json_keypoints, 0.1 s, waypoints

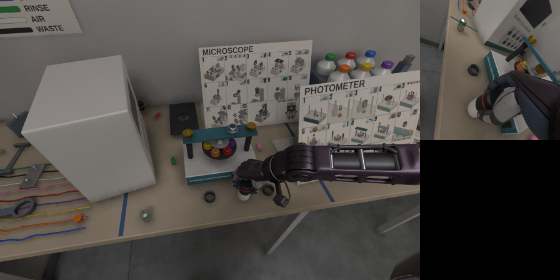R 382 -174 51, 0 0 -100, 68 73 0, 29, tips 13 18 105, 21 59 105, 5 59 105, -9 35 47, -18 35 43. Base. Head -12 48. Camera 128 -19 564, 66 -14 -74, -21 -98 0
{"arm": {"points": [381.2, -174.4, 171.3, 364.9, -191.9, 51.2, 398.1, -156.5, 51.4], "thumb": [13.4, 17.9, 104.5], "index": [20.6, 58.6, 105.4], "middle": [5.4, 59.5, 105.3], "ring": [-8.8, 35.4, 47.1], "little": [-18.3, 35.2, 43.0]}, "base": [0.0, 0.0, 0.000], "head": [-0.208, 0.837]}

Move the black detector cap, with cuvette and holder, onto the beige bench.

{"arm": {"points": [381.9, -174.4, 166.2, 370.8, -186.5, 46.1, 394.0, -161.8, 46.3], "thumb": [15.1, 36.8, 99.5], "index": [19.1, 50.3, 103.3], "middle": [5.2, 50.1, 102.3], "ring": [-9.0, 35.5, 46.8], "little": [-18.0, 35.2, 43.1]}, "base": [0.3, 0.5, -0.001]}
